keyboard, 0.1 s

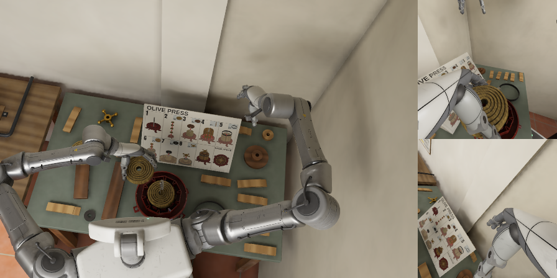R 280 1250 716, 0 100 0, -31 0 95, 104, tips 9 -10 133, 25 112 135, 7 113 135, -11 113 131. L -99 1472 545, 27 83 -49, -87 -1 -49, 104, tips 9 11 132, 25 -110 134, 7 -112 135, -12 -113 131. Base. Camera 1769, 10 90 43, 99 -11 0

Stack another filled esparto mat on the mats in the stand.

L> d21 f1 s8 x13 thumb 0 0 -1
